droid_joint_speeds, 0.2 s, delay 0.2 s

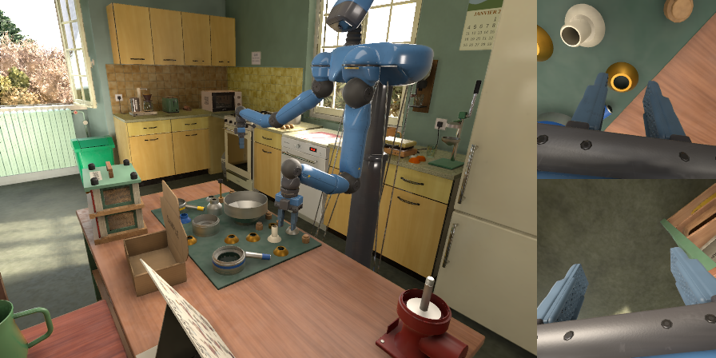R joints 51 50 50 0 -100 -51, 469 -698 959, 0 0 -100, 0 100 0, 94. L joints 24 -6 123 -1 -114 29, 362 341 892, 4 3 -100, -80 60 -1, 42. Torso joints 709. Base. Camera 596 1376 1453, -14 -93 -34, -99 15 2

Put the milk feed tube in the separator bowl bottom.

[0.00, -0.01, 0.02, 0.00, -0.01, 0.00, 0.00, -0.39, 0.04, -0.15, 0.00, 0.11, 0.39, 0.56, 0.000, 0.000, 0.000, 0.00]
